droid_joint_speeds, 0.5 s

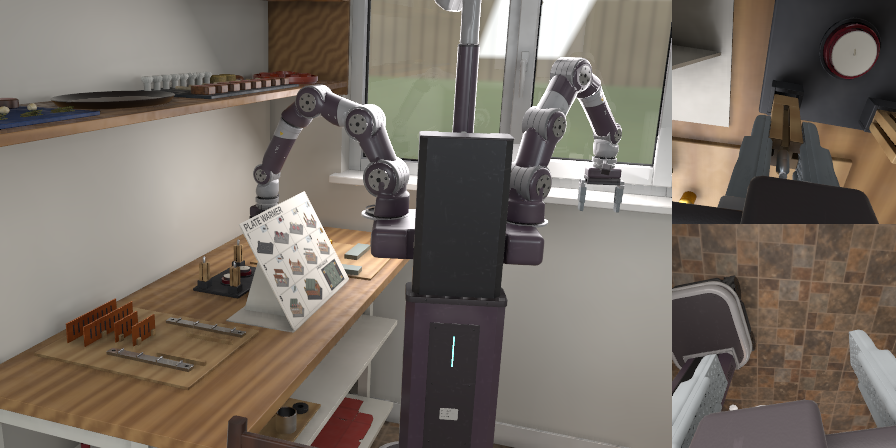R joints 47 18 6 112 0 43 -47, 303 -451 236, 0 0 -100, 0 -100 0, 94. L joints 70 26 35 91 0 28 94, 193 548 96, 0 0 -100, 28 96 0, 21. Torso joints 727. Base. Camera -1830 148 717, 96 9 -26, 10 -99 2

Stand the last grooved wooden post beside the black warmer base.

[0.00, 0.00, 0.00, 0.00, 0.00, 0.00, 0.00, 0.00, 0.00, 0.06, 0.02, -0.03, 0.00, -0.05, 0.00, 0.86, 0.000, 0.000, 0.000, 0.000]
